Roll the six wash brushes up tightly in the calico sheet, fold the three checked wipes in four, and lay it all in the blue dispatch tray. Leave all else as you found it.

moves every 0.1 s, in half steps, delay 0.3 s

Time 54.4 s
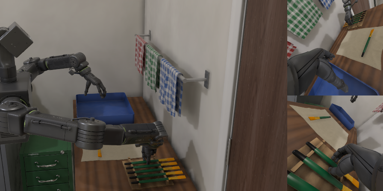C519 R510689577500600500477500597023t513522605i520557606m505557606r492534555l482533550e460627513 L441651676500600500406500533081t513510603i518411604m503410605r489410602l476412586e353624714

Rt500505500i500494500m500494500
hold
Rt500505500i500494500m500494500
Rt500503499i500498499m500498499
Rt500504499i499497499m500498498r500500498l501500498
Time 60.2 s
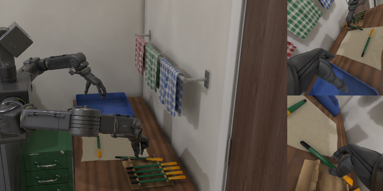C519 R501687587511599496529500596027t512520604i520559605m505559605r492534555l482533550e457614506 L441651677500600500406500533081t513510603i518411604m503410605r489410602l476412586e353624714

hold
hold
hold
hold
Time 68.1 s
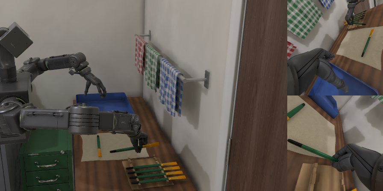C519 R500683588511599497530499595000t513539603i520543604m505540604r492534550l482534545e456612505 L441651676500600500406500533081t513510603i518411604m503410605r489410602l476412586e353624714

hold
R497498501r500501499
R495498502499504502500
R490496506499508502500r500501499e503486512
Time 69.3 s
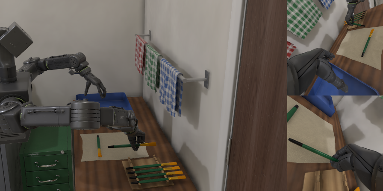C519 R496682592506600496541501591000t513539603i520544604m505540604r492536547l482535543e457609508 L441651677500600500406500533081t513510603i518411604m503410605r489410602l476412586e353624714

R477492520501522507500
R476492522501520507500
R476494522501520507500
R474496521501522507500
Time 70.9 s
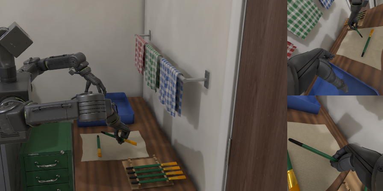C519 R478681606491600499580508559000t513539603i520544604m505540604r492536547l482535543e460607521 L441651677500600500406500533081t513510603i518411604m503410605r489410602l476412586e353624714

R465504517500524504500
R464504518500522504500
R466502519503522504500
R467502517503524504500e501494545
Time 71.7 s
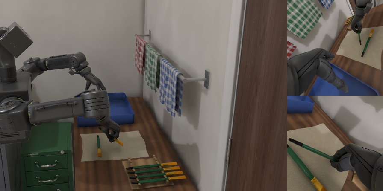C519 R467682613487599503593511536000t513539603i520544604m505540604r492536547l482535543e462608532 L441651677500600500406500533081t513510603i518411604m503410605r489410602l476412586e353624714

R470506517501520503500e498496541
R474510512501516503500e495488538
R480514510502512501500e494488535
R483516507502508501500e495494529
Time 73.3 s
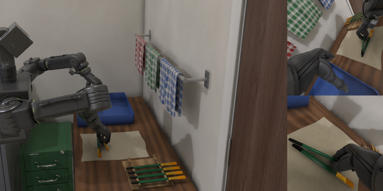C519 R457691619485599506598514514000t513539602i520544604m505540604r492536547l482535543e461609549 L441651677500600500406500533081t513510603i518411604m503410605r489410602l476412586e353624714

Rt501508497i499495498m500497498r500499501l500500501
R498498499502504501500t500499500i499500500m500503500r500498503l500499503
R499498497503506499500t500493502i500504501m501507501r500498506l501498506
Rt499493502r500499504
R501500498501506498500t499493501i500503500m500505501l500499503
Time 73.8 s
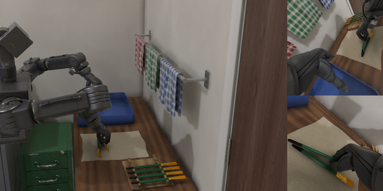C519 R457691619485599506598514513000t513539603i520544605m505541604r492536548l482535543e461609549 L441651677500600500406500533081t513510603i518411604m503410605r489410602l476412586e353624714

R501500498500506500500i500502500r500500502
Rt500496500i500503500m500503500l500500501
hold
Rt500497500i500503500m500503500r500500502
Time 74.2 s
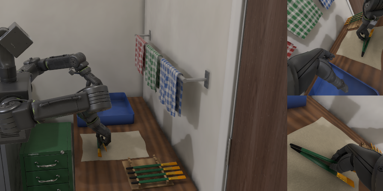C519 R457691619485599508599514510004t512531604i520548605m505548605r492534553l482533549e461610549 L441651677500600500406500533081t513510603i518411604m503410605r489410602l476412586e353624714

hold
Rm500501500
Rt500498500i500502500m500502500
hold
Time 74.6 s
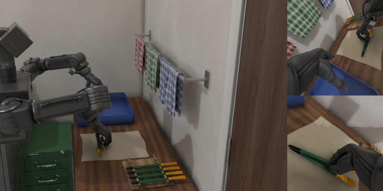C519 R457691619485599508599514508011t512528604i520551605m505551605r492534555l482533550e461610549 L441651677500600500406500533081t513510603i518411604m503410605r489410602l476412586e353624714

Rt500497500i500503500m500503500
hold
R498498499t500497500i500502500m500502500
Ri500502500m500502500
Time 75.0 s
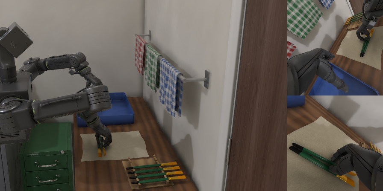C519 R457691619485599508599514508015t512526604i520553605m505553605r492534556l482533550e461610549 L441651677500600500406500533081t513510603i518411604m503410605r489410602l476412586e353624714

hold
R499494497
R499490497
R500482496
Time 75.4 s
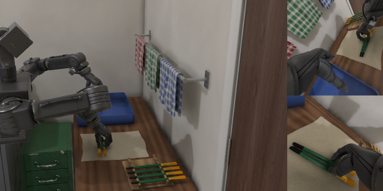C519 R457691619485599508599514508021t512523604i520556605m505556605r492534556l482533550e461610550 L441651677500600500406500533081t513510603i518411604m503410605r489410602l476412586e353624714

R500474496t501499500i500501500
R503466495501498498500
R505464494499496497500e496472489
R511466490498490495500e494462486
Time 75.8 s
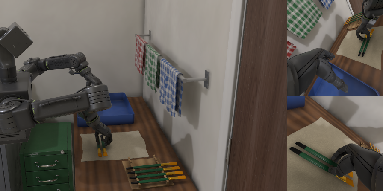C519 R457689619485599508599514508022t512522604i520557605m505557605r492534556l482533550e461609549 L441651677500600500406500533081t513510603i518411604m503410605r489410602l476412586e353624714

R515468487498484495500m500501500e492460485
R519474483497480492500e493466477
R520476481498476490500e495474473
R523478480496474489500
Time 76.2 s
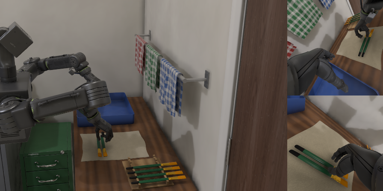C519 R459684618487599507599512511023t513522604i520557605m505557605r492534556l482533550e461605547 L441651677500600500406500533081t513510603i518411604m503410605r489410602l476412586e353624714

R523478480496472489500
R525480481496472489500
R523480480497474488500t500499500
R522482482498476490500
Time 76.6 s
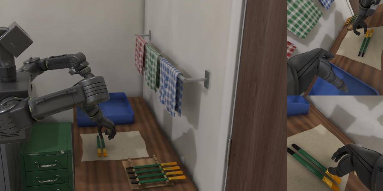C519 R462680616491600504597508524023t513522604i520557605m505557605r492534556l482533550e460600543 L441651677500600500406500533081t513510603i518411604m503410605r489410602l476412586e353624714

R519482483498478490500
R514486485499482493500
R510490489498488495500
hold
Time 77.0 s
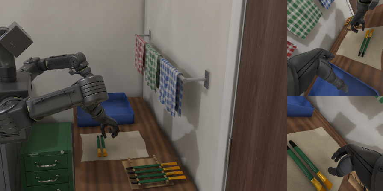C519 R466677613497600501592502538024t513521604i520557605m505557605r492534556l482533550e459597537 L441651677500600500406500533081t513510603i518411604m503410605r489410602l476412586e353624714

hold
hold
hold
R502498492500496500500
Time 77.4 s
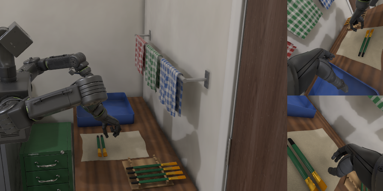C519 R468676611500600500589500545024t513521604i520557605m505557605r492534556l482533550e459596534 L441651677500600500406500533081t513510603i518411604m503410605r489410602l476412586e353624714

R507498486500492500500
R517498475501482498500
R525498466503474499500e493498446
R536498453503464499500e489502430
R542498445500458500500e487510416
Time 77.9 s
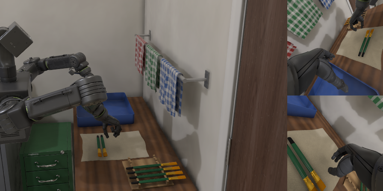C519 R469676610500600500588500547024t513521604i520557605m505557605r492534556l482533550e459596533 L441651677500600500406500533081t513510603i518411604m503410605r489410602l476412586e353624714

R546498442500454500500e487522412
R547498440500454500500e485530411
R547500440500454500500e484534417
R547498438500454500500e482530427
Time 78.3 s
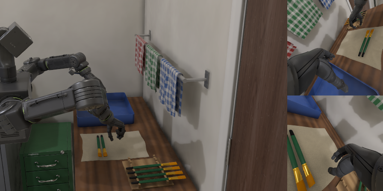C519 R475675603500600500577500564024t513521604i520557605m505557605r492534556l482533550e457597522 L441651677500600500406500533081t513510603i518411604m503410605r489410602l476412586e353624714

R547498440500454500500e483534434
R547498440501454498500e484540441
R547498440501454498500e486548447
R548498441501452498500e490552457
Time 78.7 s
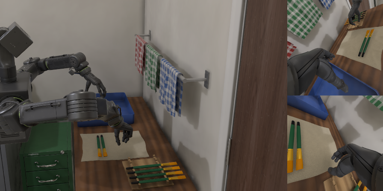C519 R483675594499600500558501582024t513521604i520557605m505558605r492534556l482533550e455601508 L441651677500600500406500533081t513510603i518411604m503410605r489410602l476412586e353624714

R547500443501452498500
R546502447500454500500
R546506451500456500500
R545510457500458500500
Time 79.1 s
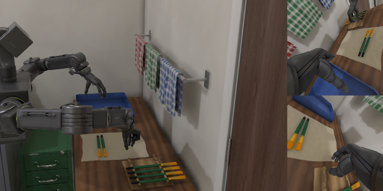C519 R491675584500600500535500594024t513521604i520557605m505558605r492534556l482533550e452608499 L441651676500600500406500533081t513510603i518411604m503410605r489410602l476412586e353624714

R544514464501460498500
R544516468501462498500
R546518469501462498500
R545520471500464500500t500501500
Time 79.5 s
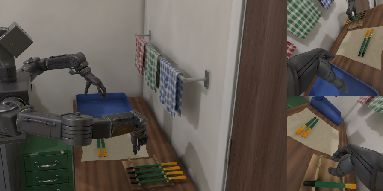C519 R499677576499600500511500599024t513521604i520557605m505558605r492534556l482533550e452616497 L441651676500600500406500533081t513510603i518411604m503410605r489410602l476412586e353624714

R542520473500466500500
R535522477500470500500
R527524482501476498500
R519526487501484498500
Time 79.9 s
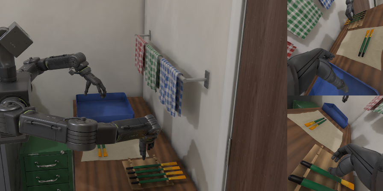C519 R507680571499600500490500600024t513521604i520557605m505558605r492534556l482533550e455622501 L441651676500600500406500533081t513510603i518411604m503410605r489410602l476412586e353624714

R511528492
R506528496e506510516
R501526498
R501522498498500499500
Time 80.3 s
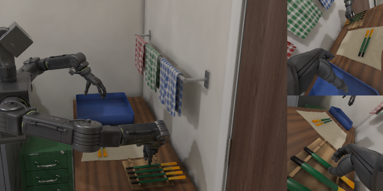C519 R511684569499600501477499597023t513522604i520557605m505558605r492534556l482533550e458626507 L441651676500600500406500533081t513510603i518411604m503410605r489410602l476412586e353624714

R500516500
R498512499
hold
R498502499
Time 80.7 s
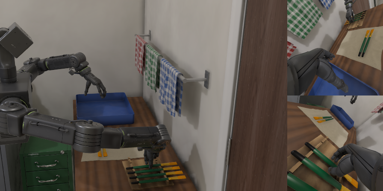C519 R512688568500600500477499597023t513522604i520557605m505558605r492534556l482533550e459628509 L441651676500600500406500533081t513510603i518411604m503410605r489410602l476412586e353625714

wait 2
Rt500504500i500495500m500495500
hold
Rt500504500i500495500m500495500
Rt500504500i500495500m500495500
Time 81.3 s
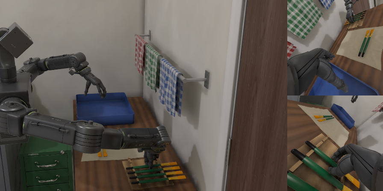C519 R512689568500600500477500597023t513522604i520557605m505558605r492534556l482533550e459629509 L441651676500600500406500533081t513510603i518411604m503410605r489410602l476412586e353625714

Rt500504500i500495500m500495500
Rt499500500i500494500m500495500
Rt500504499i499497499m500497499
Rt501511497i499495498m499495498r500500498l500500499
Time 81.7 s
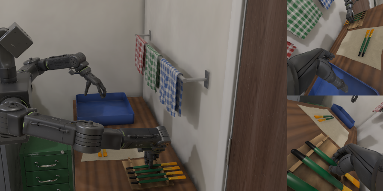C519 R512689568500600500477500597013t513526604i520551605m505551605r492534556l482533550e459629509 L441651676500600500406500533081t513510603i518411604m503410605r489410602l476412586e353625714

Rt502518494i498493497m499493496l501500498
Rt501516494i499493497m499493496r500500497
Rl501500498
Rr500500498l500500498
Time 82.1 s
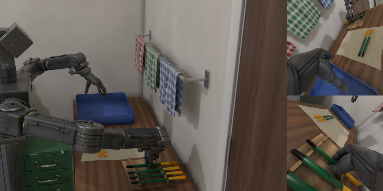C519 R512689568500600500477500597003t513531604i519546605m505546605r492534555l482533549e459629509 L441651676500600500406500533081t513510603i518411604m503410605r489410602l476412586e353625714

Rt500496503i501499502m501500503r500500503l500500503
hold
Rt499499502i500497500m501499502
Rt500502500i499496499m500499500
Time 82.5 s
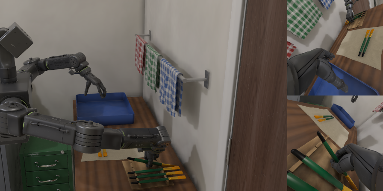C519 R512689568500600500477500597000t513538601i520544604m504542602r492534552l483533547e459629509 L441651676500600500406500533081t513510603i518411604m503410605r489410602l476412586e353625714

Rt500509496i498493497m500496497r500500498l500500498
Rt501516493i497491496m499493495
Rt502516493i497491496m499493496r500500497
Rl501500498
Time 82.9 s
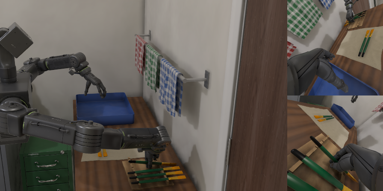C519 R512689568500600500477500597000t513535605i520543606m505542606r492534556l482533550e459629509 L441651676500600500406500533081t513510603i518411604m503410605r489410602l476412586e353625714

Rr500500498
Rt502514494r500500498l501500498
Rr500500498l500500498
R498498499r500500498l500500498
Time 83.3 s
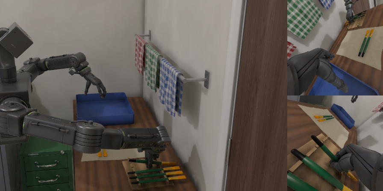C519 R512689568500600500477500597000t513538603i519542605m505540604r492534553l482533548e459629509 L441651676500600500406500533081t513510603i518411604m503410605r489410602l476412586e353625714

R498496499r500500498l500500498
R498490499r500500498
R498486499l500501499
R498482499t501513494r499501499
